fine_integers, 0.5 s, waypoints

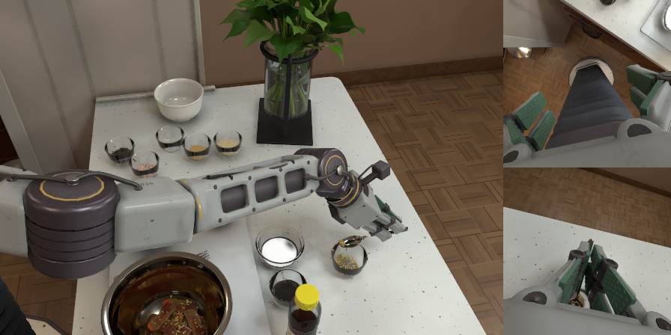R 630 -853 117, 44 -50 -74, -75 -66 0, 6. L 349 -49 347, 0 0 -100, 0 -100 0, 112. Camera -20 -975 851, 60 41 -69, 56 -83 0
62992,-85332,11668,24458,-11095,9441,602,34941,-4933,34658,-31396,-12,42,11198

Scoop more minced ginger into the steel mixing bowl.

62346,-85672,11986,23001,-11618,10245,0,34864,-4937,34686,-31407,-6,15,11200
